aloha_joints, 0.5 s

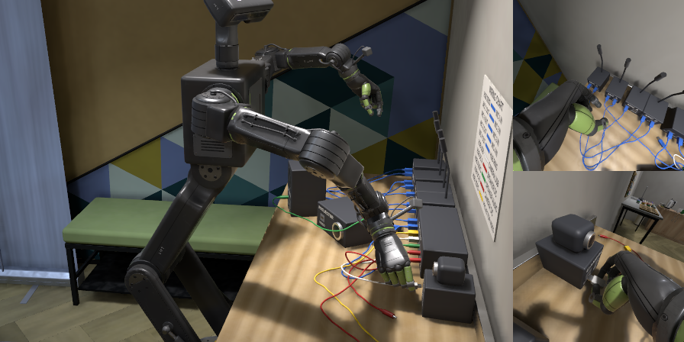R joints 85 27 -129 89 -134 83 -7, 545 -269 30, 41 -6 -91, 12 -99 12, 5, tips 20 32 107, 18 59 108, 7 45 62, -10 43 55, -23 42 50. L joints 88 96 -77 126 -107 70 -81, 418 390 292, 29 -47 -83, -60 -77 23, 13, tips 15 -27 124, 15 -67 125, 7 -43 74, -10 -40 66, -21 -39 60. Torso joints 462. Base. Camera 454 -1557 794, -21 91 -35, 98 22 0
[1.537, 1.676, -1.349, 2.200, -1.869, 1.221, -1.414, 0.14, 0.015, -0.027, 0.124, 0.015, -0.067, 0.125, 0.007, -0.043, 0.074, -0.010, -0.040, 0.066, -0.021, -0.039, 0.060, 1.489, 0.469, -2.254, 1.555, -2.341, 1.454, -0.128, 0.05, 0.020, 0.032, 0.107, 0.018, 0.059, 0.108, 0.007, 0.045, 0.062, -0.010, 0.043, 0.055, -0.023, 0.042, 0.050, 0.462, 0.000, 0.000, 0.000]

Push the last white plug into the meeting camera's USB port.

[1.537, 1.674, -1.349, 2.199, -1.870, 1.221, -1.414, 0.14, 0.015, -0.026, 0.124, 0.014, -0.067, 0.125, 0.006, -0.044, 0.074, -0.010, -0.040, 0.066, -0.021, -0.039, 0.060, 1.488, 0.461, -2.248, 1.522, -2.334, 1.440, -0.149, 0.00, 0.019, 0.047, 0.098, 0.022, 0.043, 0.098, 0.007, 0.045, 0.063, -0.010, 0.043, 0.055, -0.022, 0.042, 0.050, 0.462, 0.000, 0.000, 0.000]
